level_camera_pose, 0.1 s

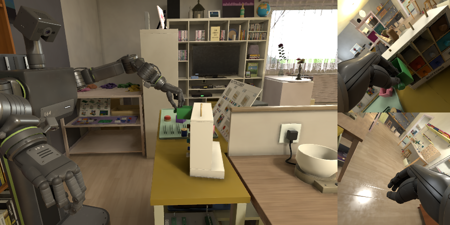R -177 247 290, 13 99 -6, 91 -14 -40, 6, tips 12 30 104, 20 49 106, 6 49 105, -8 34 55, -18 33 50. L 35 215 841, 22 97 -4, -96 23 16, 0, tips 12 -33 105, 20 -44 106, 6 -44 105, -8 -36 47, -18 -35 43. Base. Camera 1200, -1 27 96, 100 2 0
R456562322513599494591486460006t500500500i500500500m500500500r500500500l500500500 L509554460522597496404523516000t500500500i500500500m500500500r500500500l500500500 B500500500

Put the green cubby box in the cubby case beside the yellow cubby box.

R456562322513599494591486460007m501500500 L509554460522597496404522515000t502486495i498508497m499508496l500500501
